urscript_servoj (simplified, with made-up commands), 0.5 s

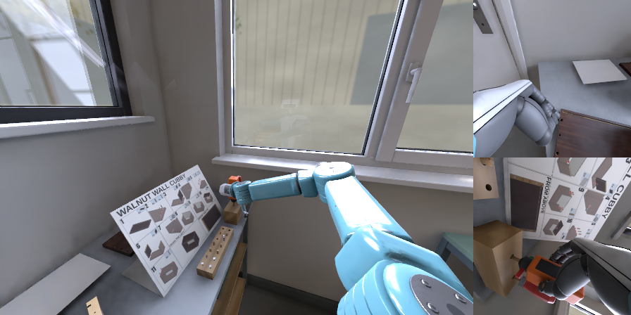R joints 115 74 -124 94 12 -44 26, 607 -590 940, 32 -83 -45, 93 36 -1, 35, tips 15 21 124, 22 71 125, 5 71 125. L joints 49 77 -40 131 67 -64 102, 464 249 926, 5 -68 -74, -79 -47 38, 0, tips 21 -44 80, 17 -48 125, 6 -43 74. Torso joints 235. Base. Head -51 18. Camera 157 -72 1333, 60 -73 -31, -77 -64 0
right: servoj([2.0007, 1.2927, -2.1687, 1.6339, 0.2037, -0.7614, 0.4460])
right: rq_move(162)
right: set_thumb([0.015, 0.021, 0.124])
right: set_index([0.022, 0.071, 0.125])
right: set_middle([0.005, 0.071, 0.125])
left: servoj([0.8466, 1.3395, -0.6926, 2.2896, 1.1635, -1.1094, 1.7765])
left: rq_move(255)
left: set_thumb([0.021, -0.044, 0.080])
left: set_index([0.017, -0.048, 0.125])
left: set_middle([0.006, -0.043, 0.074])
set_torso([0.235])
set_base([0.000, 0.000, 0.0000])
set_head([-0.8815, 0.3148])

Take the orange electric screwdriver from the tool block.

right: servoj([2.0000, 1.2929, -2.1709, 1.6318, 0.2075, -0.7593, 0.4428])
right: rq_move(198)
right: set_thumb([0.014, 0.037, 0.124])
right: set_index([0.021, 0.059, 0.127])
right: set_middle([0.004, 0.057, 0.127])
left: servoj([0.8491, 1.3361, -0.6925, 2.2902, 1.1623, -1.1144, 1.7781])
left: set_thumb([0.022, -0.044, 0.081])
left: set_index([0.017, -0.049, 0.125])
left: set_middle([0.006, -0.043, 0.075])
set_head([-0.8797, 0.3154])
